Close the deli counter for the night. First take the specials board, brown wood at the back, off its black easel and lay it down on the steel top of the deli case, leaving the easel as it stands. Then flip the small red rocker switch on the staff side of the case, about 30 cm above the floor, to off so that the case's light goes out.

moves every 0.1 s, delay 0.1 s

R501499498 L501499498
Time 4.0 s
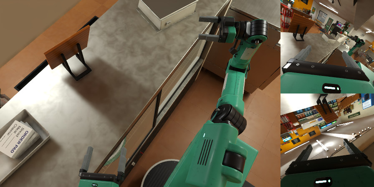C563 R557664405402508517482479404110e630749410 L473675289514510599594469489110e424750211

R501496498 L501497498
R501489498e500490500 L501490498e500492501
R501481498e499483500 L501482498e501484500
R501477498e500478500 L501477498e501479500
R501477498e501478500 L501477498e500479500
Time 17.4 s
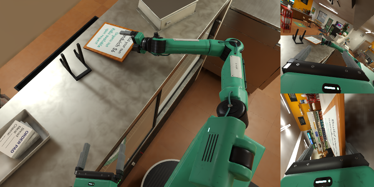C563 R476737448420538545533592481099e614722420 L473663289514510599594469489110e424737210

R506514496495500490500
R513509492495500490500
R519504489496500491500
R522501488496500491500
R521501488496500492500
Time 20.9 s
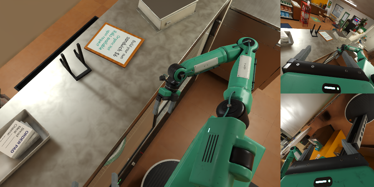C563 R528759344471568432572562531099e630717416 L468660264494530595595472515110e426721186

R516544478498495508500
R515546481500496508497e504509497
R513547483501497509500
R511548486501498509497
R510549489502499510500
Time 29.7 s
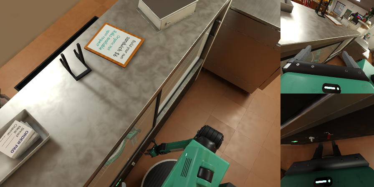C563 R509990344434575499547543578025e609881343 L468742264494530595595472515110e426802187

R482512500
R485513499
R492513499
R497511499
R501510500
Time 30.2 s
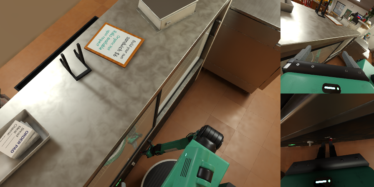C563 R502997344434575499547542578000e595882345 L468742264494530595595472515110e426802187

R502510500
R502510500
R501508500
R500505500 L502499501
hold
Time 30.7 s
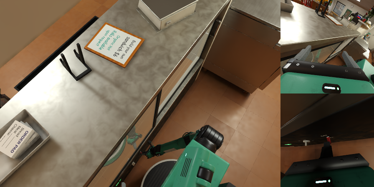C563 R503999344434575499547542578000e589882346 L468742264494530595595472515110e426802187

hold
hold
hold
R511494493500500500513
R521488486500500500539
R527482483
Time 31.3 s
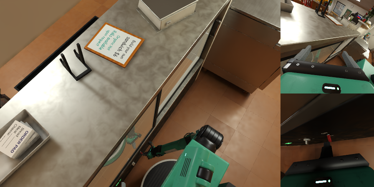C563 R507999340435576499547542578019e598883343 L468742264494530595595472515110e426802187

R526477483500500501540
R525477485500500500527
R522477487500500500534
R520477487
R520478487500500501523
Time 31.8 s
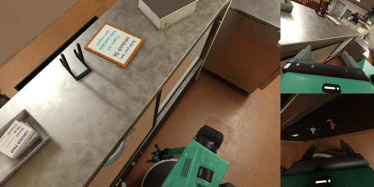C563 R519987332435576498547542577093e621880329 L468742264494530595595472515110e426802187

R517481489
R513485491
R507491495
R503497498
hold
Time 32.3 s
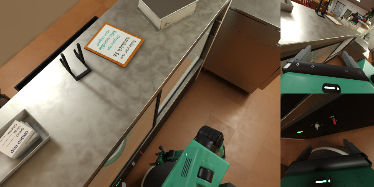C563 R525981328434575498547543577110e630877323 L468742264494530595595472515110e426802187

hold
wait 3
R500500499
hold
hold
hold
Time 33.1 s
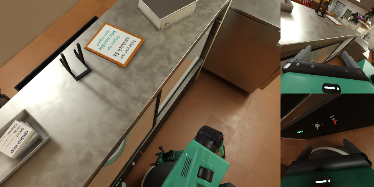C563 R525981327434575498547543577110e630877323 L468742264494530595595472515110e426802187

hold
hold
hold
hold
hold
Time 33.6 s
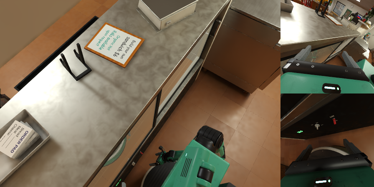C563 R525981327434575498547543577110e630877323 L468742264494530595595472515110e426802187

hold
hold
hold
hold
hold
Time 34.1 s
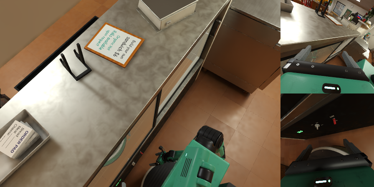C563 R525981327434575498547543577110e630877323 L468742264494530595595472515110e426802187

done
